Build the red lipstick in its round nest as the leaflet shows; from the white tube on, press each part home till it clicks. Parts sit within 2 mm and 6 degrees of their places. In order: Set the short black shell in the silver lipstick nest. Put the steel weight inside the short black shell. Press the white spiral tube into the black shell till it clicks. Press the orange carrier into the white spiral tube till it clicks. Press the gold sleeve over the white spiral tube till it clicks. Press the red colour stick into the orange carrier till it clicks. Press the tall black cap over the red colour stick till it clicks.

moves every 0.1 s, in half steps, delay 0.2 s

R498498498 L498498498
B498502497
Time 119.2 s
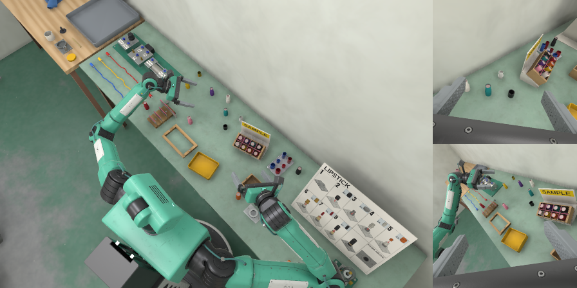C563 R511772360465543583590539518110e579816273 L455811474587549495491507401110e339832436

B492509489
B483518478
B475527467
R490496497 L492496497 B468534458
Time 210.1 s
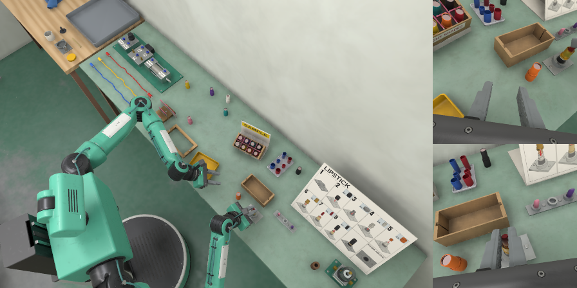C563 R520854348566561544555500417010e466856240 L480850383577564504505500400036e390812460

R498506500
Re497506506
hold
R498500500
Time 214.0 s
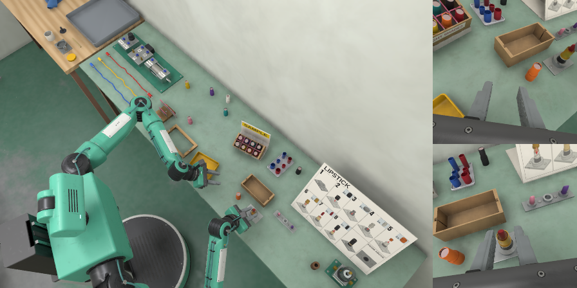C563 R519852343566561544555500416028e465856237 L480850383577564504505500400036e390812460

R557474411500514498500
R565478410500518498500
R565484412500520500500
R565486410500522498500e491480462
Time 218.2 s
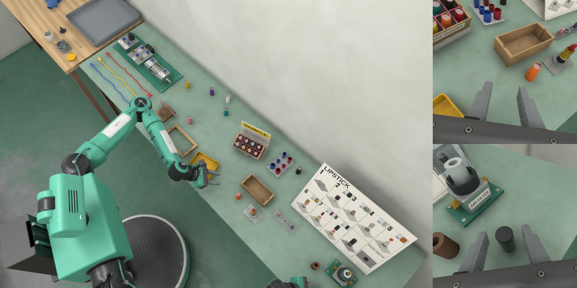C563 R581865263581559501501500400048e460844210 L480850383577564504505500400036e390812460

R496498499500500500460
R498496500500500500460
R498496500500500500477
hold
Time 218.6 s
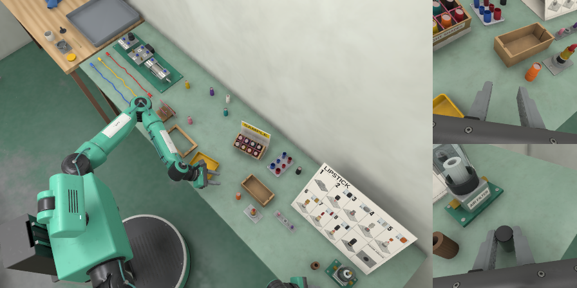C563 R581866263581559501501500400023e460844210 L480850383577564504505500400036e390812460

hold
R496486501
R493474505
R477460521
R458452539498496500500
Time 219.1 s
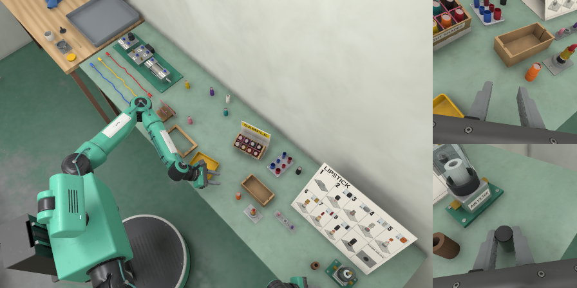C563 R581864263581559501501500400023e460844210 L480850383577564504505500400036e390812460

R438456556498492500500
R424466570500488500500
R419476575500484500500e490510499
R419480575500482500500e492512503
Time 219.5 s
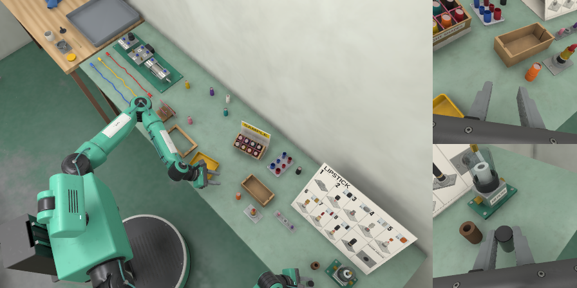C563 R571856272581559503505499400023e460842208 L480850383577564504505500400036e390812460

R416482579500480500500e494510503
R416484577500478500500e497510504
R414482579500476500500e499510508
R414482579500476500500e502510512
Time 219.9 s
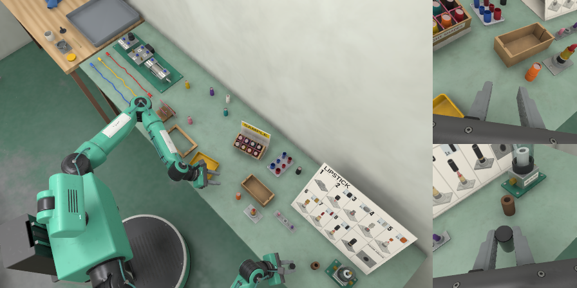C563 R553852289580559514518500402023e458844208 L480850383577564504505500400036e390812460

R416482579500476500500e505512519
R416484577500476502500e509514523
R416482577500478500500e510514530
R416482577500480500500e511518536
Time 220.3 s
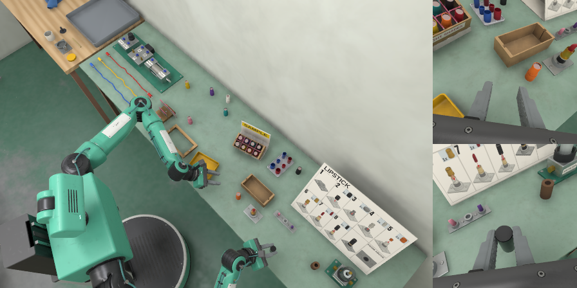C563 R535848306576559528535499406023e458846210 L480850383577564504505500400036e390812460

R416482577500480500500e514522544
R420484578502482500500
R427488575502484500500
R438490566500488500500
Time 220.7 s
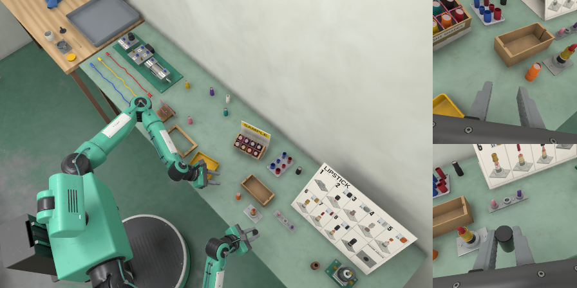C563 R518845323571559539549499413023e460849217 L480851383577564504505500400036e390812460

R456496554
R476500539500498500500e506518545
R491502523500498500500
R497502510
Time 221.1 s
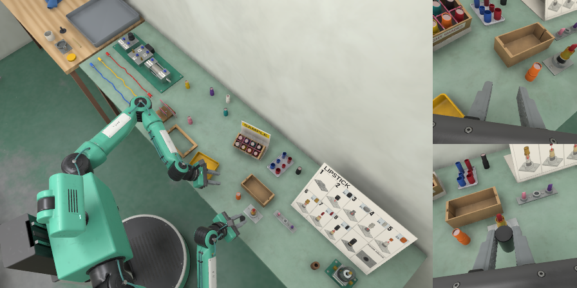C563 R506844337568559544555500416023e464855231 L480850383577564504505500400036e390812460

hold
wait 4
R500500498
hold
hold
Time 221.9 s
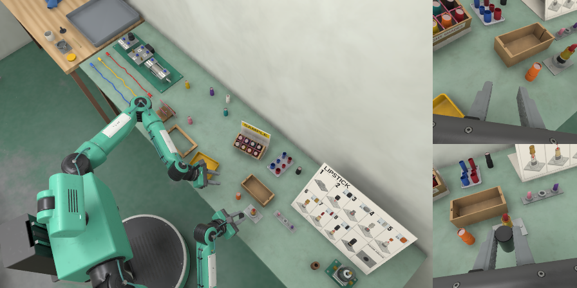C563 R506844338567559545555500417023e464855232 L480850383577564504505500400036e390812460

hold
R503498505
R511498510
R520498515
R529496520
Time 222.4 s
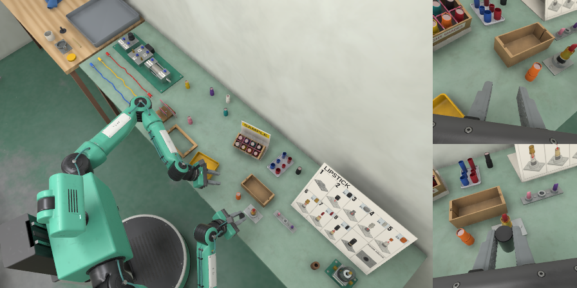C563 R507845338567559545555500417023e464855232 L480850383577564504505500400036e390812460

R535496525
R535498525
R531498523
R526498520e507502525
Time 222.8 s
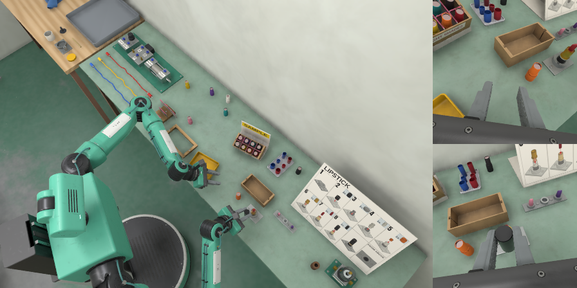C563 R514845343567559544555500417023e467854237 L480850383577564504505500400036e390812460

R518498513
R511498508
R505496505
R502498502
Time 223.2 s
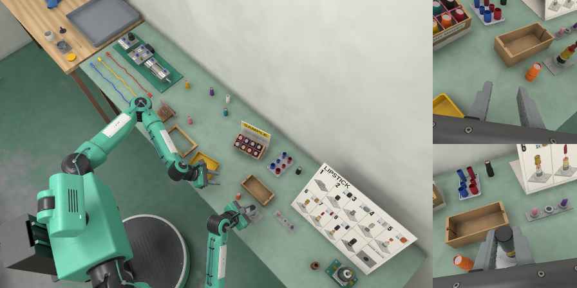C563 R519845347567559545555500417023e468854241 L480850383577564504505500400036e390812460

R498504500502500498500
R496510497503500496500
R496514497505500493500
R497516495508500489500
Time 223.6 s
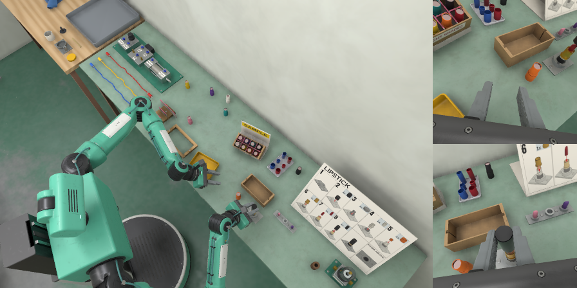C563 R520845348568558545555500417023e468854241 L480850383577564504505500400036e390812460

R493516495510500487500
R492514497508500487500
R494510497505500491500
R498506500
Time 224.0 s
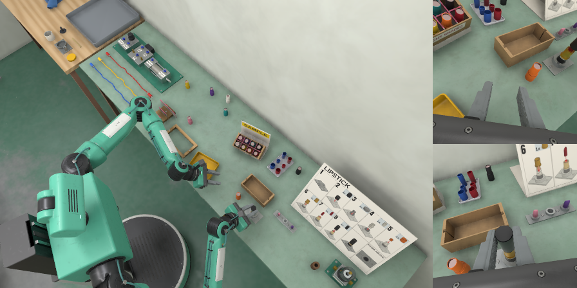C563 R519849347571551548556500417023e464857237 L480850383577564504505500400036e390812460

R502504500
R502504502
R504504503495500505500
R504504503492500511500
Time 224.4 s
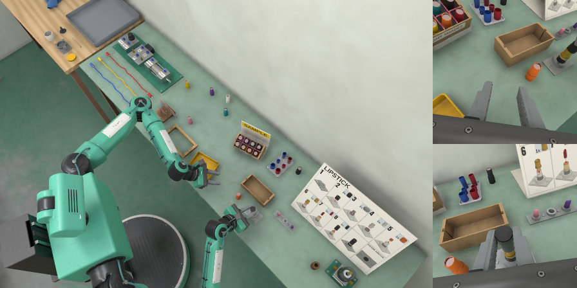C563 R519851347573547549556500417023e462859235 L480850383577564504505500400036e390812460

R502504502490500515500
R498506502490500517500
R498502502492500511500
hold
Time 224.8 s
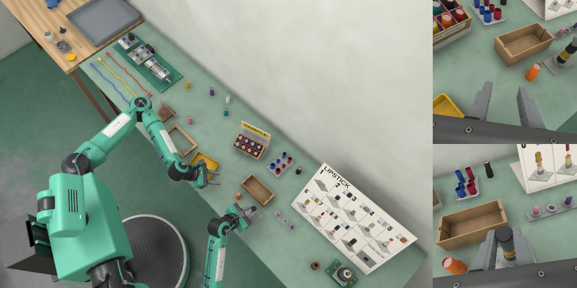C563 R520852347570554546556500417023e464857238 L480850383577564504505500400036e390812460

hold
hold
R498504498
R498512498
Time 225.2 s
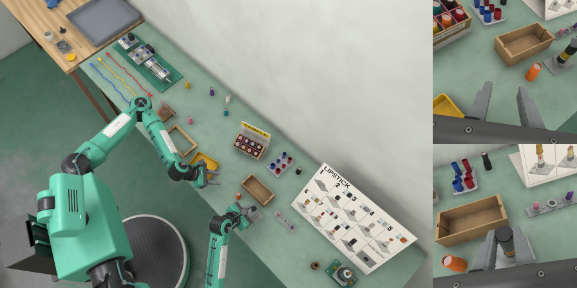C563 R520853348567559544555500417023e466856239 L480850383577564504505500400036e390812460

R498516500
R498514500
R498514500e490512503
R498514500
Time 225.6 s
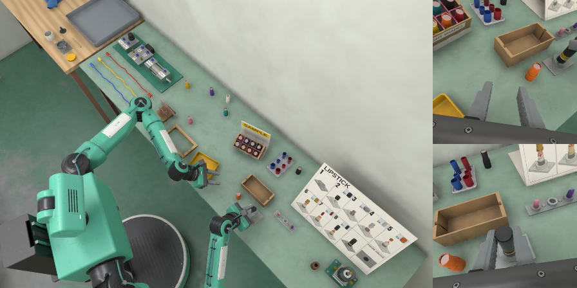C563 R520855347567559545555500417023e465857239 L480850383577564504505500400036e390812460

R498516500
R500522500
R500526500
R500530498
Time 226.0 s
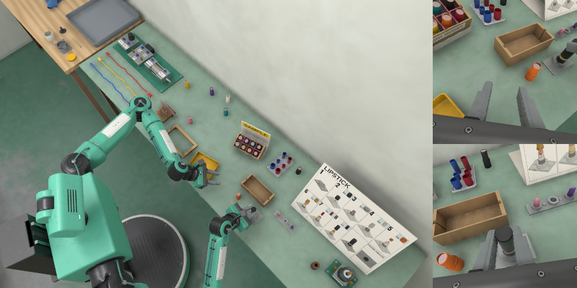C563 R520856348568558545556500417023e464858239 L480850383577564504505500400036e390812460

R500534498
R500536500
hold
hold
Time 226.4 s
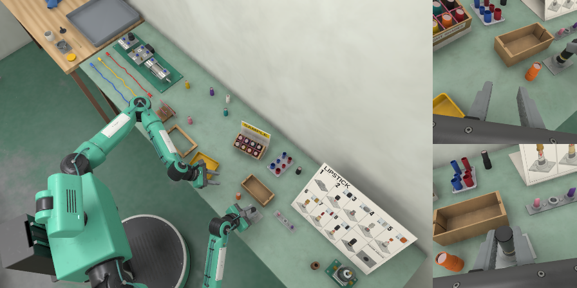C563 R520857347569557546556500417023e463859238 L480850383577564504505500400036e390812460

R502528500
R500516500
R500506500
R500496500
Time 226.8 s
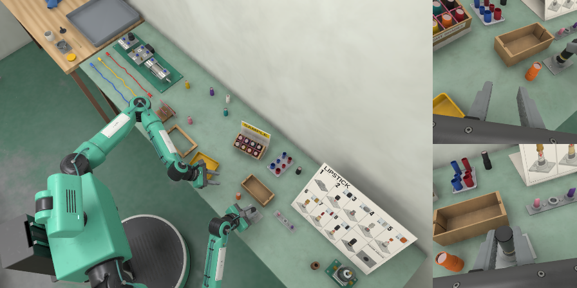C563 R520857347569556546556500417023e463859238 L480850383577564504505500400036e390812460

R498490498
R498486498
hold
hold
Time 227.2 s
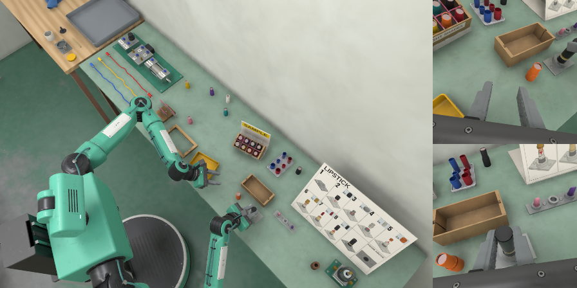C563 R520856348567559545556500417023e465857239 L481851383577564504505500400036e390812460

hold
R498502500
R498506500
R496508499
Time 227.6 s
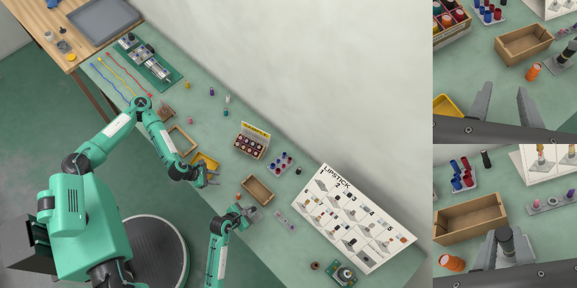C563 R520855348567559545556500417023e465857239 L480850383577564504505500400036e390812460

R498506500500500500517
hold
R498500498
hold
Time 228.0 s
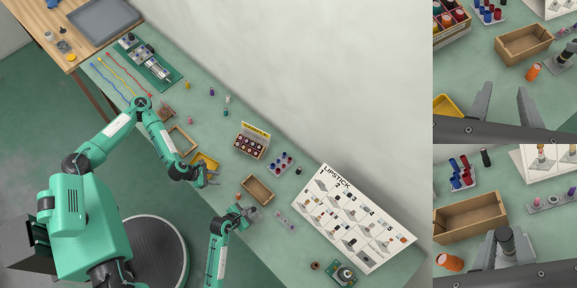C563 R520857348567559545555500417035e464857239 L480850383577564504505500400036e390812460

hold
R492492497
R487486494
R480472487
R474458482
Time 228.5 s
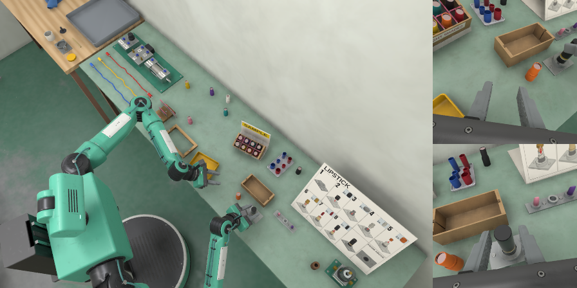C563 R520856347567559545555500417040e464857238 L480850383577564504505500400036e390812460

R471446480e508490497
R471440480500500500530e510488501
R470436482
R472434484
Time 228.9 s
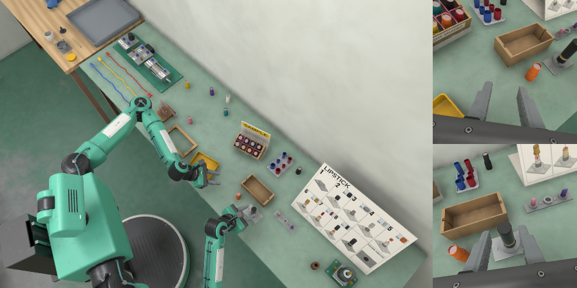C563 R515848344567559545555500417040e465855237 L480850383577564504505500400036e390812460

R476438486
R480442487
R485456490
R489468492e509492511
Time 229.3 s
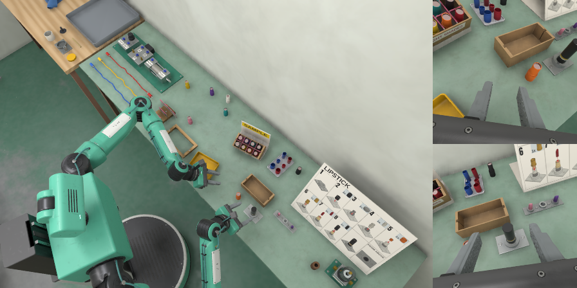C563 R509835340567559545555500417070e469851237 L480850383577564504505500400036e390812460

R492482497
R496490499
hold
R498498500
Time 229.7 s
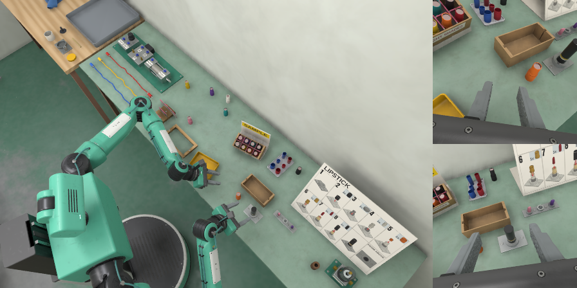C563 R507828339567559545555500417070e472848239 L480850383577564504505500400036e390812460

hold
hold
hold
hold
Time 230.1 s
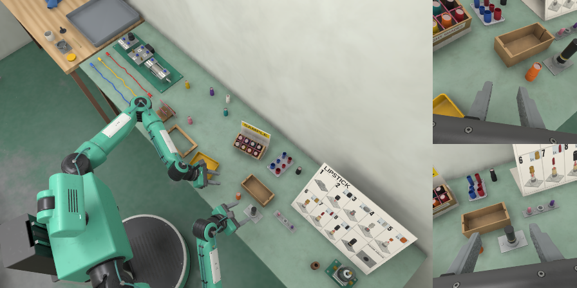C563 R507827339567559545555500417070e472848239 L480850383577564504505500400036e390812460

hold
hold
hold
hold
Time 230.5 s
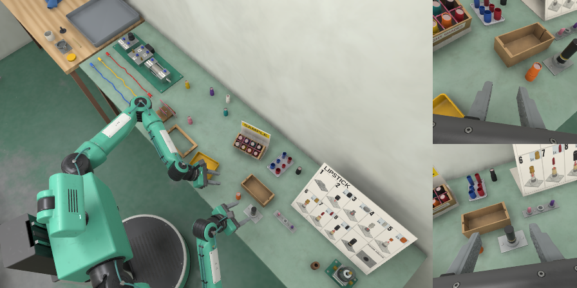C563 R507827339567559545555500417070e472848239 L480850383577564504505500400036e390812460

done
